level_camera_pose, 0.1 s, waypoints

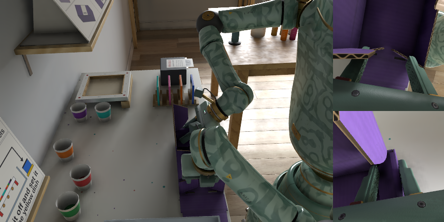R 30 616 689, -76 65 -3, -4 1 100, 32. L 70 595 495, -1 92 39, 100 0 2, 60. Base. Camera 1456, -2 60 80, 100 4 0
R507654422424565497496501600032 L518649374499592539600500502060 B500500500

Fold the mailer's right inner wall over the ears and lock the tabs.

R507655423424565496496501600025 L518651374500593538600499501062
